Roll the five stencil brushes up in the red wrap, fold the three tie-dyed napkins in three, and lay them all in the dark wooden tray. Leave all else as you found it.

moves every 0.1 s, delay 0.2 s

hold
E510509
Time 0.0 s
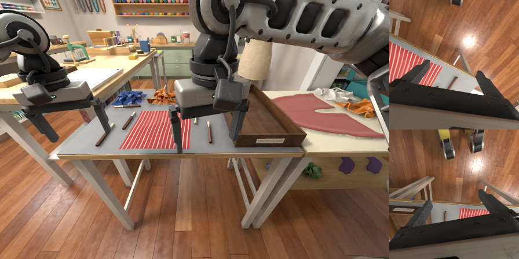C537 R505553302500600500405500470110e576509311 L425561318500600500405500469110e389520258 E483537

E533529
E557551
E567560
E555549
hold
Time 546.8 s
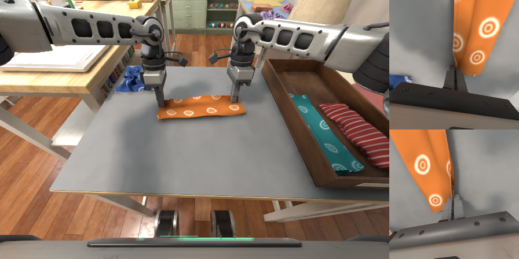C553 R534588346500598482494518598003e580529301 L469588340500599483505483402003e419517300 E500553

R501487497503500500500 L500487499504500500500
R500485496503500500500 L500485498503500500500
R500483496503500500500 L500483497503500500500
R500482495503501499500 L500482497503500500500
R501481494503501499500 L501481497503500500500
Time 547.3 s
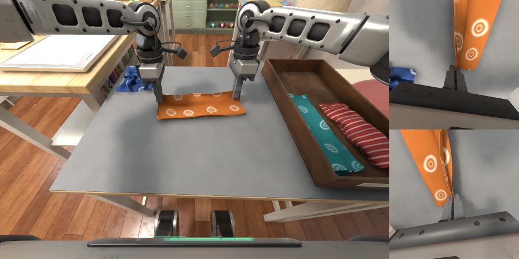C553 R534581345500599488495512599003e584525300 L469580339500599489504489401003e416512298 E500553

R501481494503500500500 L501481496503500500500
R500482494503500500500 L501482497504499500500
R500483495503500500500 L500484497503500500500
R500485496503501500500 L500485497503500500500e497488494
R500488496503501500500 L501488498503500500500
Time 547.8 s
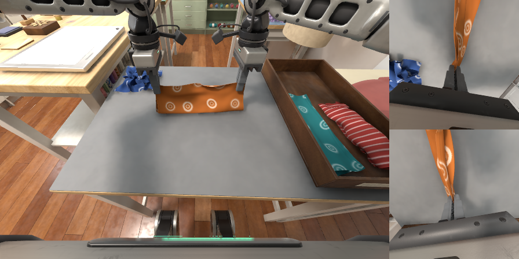C553 R534570342501600495496505600003e588520297 L469570337500600495504495400003e413507295 E500553

R501491497503500500500 L500491498503500500500
R501495499502500500500 L500495499
hold
hold
hold
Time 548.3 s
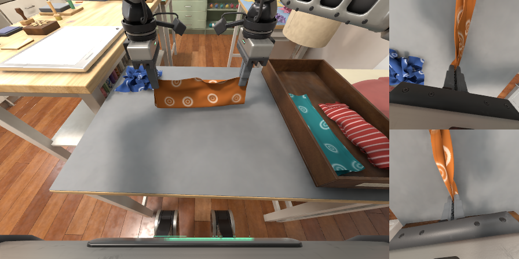C553 R534566340501600499496501600003e590518296 L470566336500600500504500400003e412503293 E500553

hold
hold
hold
hold
hold
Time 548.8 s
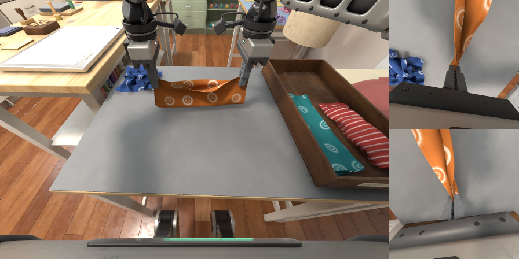C553 R534566340501600499496501600003e590518296 L470566336500600499504499400003e412503293 E500553

hold
hold
hold
hold
R497498499500501500500 L497498502500501500500
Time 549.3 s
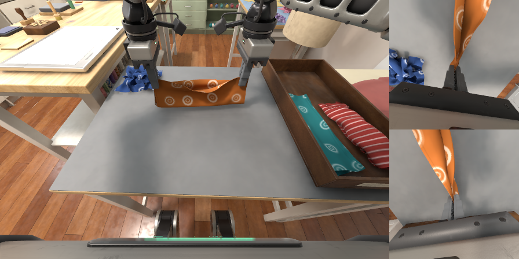C553 R534566340501600499496501600003e590518296 L470566336500600499504499400003e412503293 E500553

R494496497500502500500 L493497504500503500500
R492495496501503500500 L491495505500504500500
R491495496501504500500 L491494506500504500500
R489493496500505500500 L490493507501505500500
R488492496500506500500 L488493508501505500500
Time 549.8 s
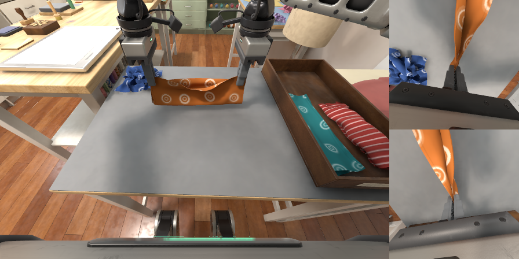C553 R531564339501600500501500600003e589517297 L466564339500600499499499400003e411504293 E500553

R487492495500506500500 L487492508500505500500
R486492494500506500500 L487492508500506500500
R485491494500506500500 L486492509500507500500
R484491494500506500500 L485491510500507500500
R483490493500507500500 L485491510500507500500
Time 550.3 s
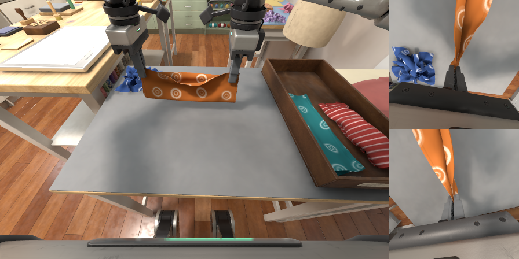C553 R523560336501600499513500599003e584514298 L459559343500600500487500401003e408504291 E500553

R483490493500507500500 L485491510500507500500
R482490493500507500500e487490502 L485490510500507500500
R481490494500508501500e487488501 L485490510500507500500
R481490494500508501500e486491502 L486490510500508501500
R482490493500507500500 L486491510501508501500
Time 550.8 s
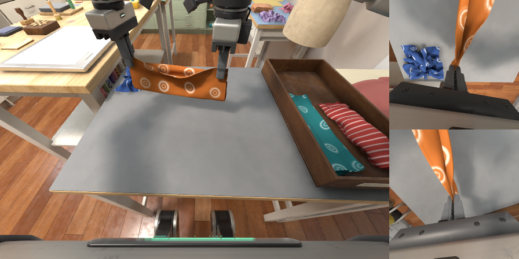C553 R514554332500600500526500596003e577509299 L450554349501600500474500403003e407504291 E500553

R481492493500507500500 L486493510501507500500
R481495494500507500500 L486495510500507500500
R481498494500507500500 L487498510500507500500
R482500494500507500500 L488500509500507500500
R482500494500506500500 L488501508500506500500
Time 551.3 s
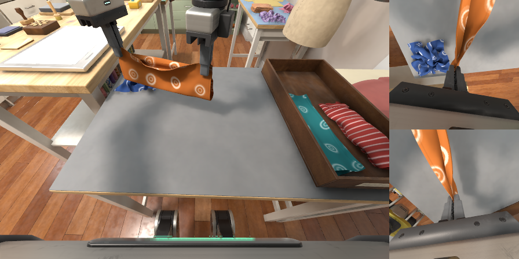C553 R503550328500600499540500592003e569506301 L443550354500600500460500408003e408504291 E500553

R483500495501506500500 L489501508500506500500
R484500496501506500500 L490500508500506500500
R485500496500505501500 L491499507500505501500
R486500496500505501500 L492500506500505501500
R488500496500504500500 L493500505500505500500
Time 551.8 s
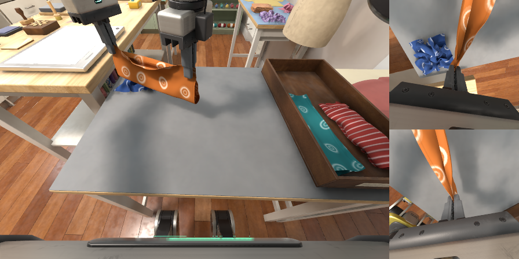C553 R494550326500600500550500587003e561505301 L437550358500600500450500413003e409506293 E500553

R489500497500503500500 L494500505501504500500
R491500498500503500500 L495500504501503500500
hold
R499500499
hold
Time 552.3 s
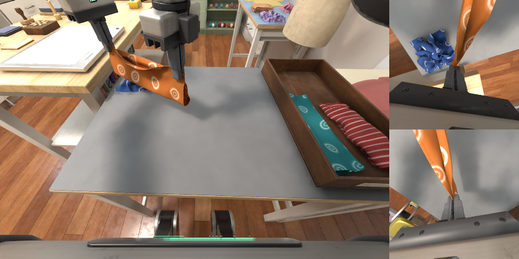C553 R489550324500600500555500584003e557504301 L434550361500600501445501417003e410506293 E500553

R500500500
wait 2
B500500499
B500500495
B500500487
B500500476
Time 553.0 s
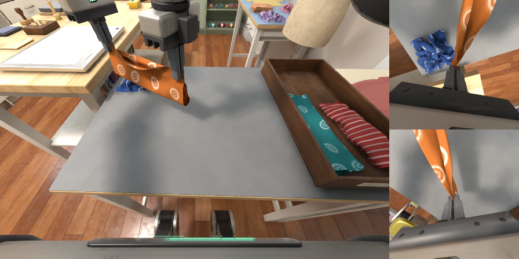C553 R489550324500600500555500584003e557504302 L434550361500600501445501417003e410506293 E500553

R501500500 L501500501 B500500466
B500500458
R501500500500501500500 L501500500 B500500451
L501500500 B500500443
B500500436
